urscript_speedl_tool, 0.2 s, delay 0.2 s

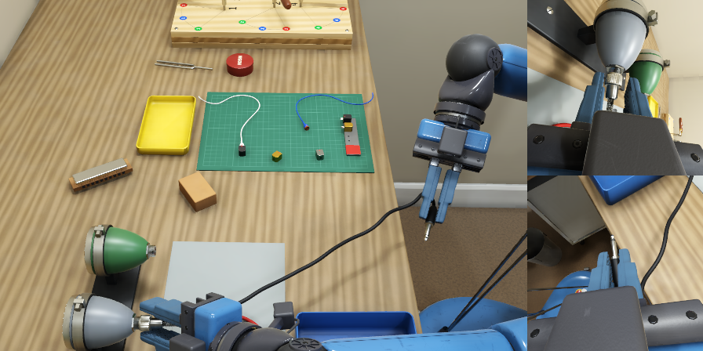R 237 626 568, -28 64 -71, -93 0 36, 11. L -129 635 400, -76 38 53, 1 -81 58, 27. Base. Camera 709, 0 70 72, 100 0 0

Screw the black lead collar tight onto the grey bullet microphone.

speedl(in_tool([0.000, 0.000, 0.000, 0.00, 0.00, 0.00]), a=5) # right
rq_move(255) # right
speedl(in_tool([0.001, 0.000, -0.005, -0.30, 0.00, -0.34]), a=5) # left
rq_move(233) # left
set_base([0.000, 0.000, 0.00])
